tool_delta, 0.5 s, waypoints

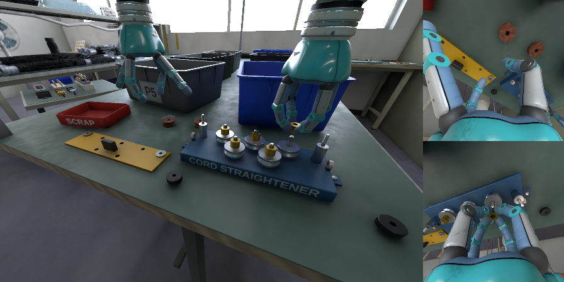R 148 124 247, -1 100 0, 6 0 -100, 10, tips 0 -12 122, 11 0 122, 0 12 123, -13 0 122. L -138 101 363, 1 100 -2, 38 1 93, 43, tips 0 28 123, 96 0 109, 0 -28 123, -96 0 109. Base. Head 22 32. Camera 211, 0 54 84, 100 0 0

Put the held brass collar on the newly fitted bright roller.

R501500501500500500490t500521485i472499479m500471478r526499482 L512500500500500500499t500500500i500500500m500500500r500500500 B500500500
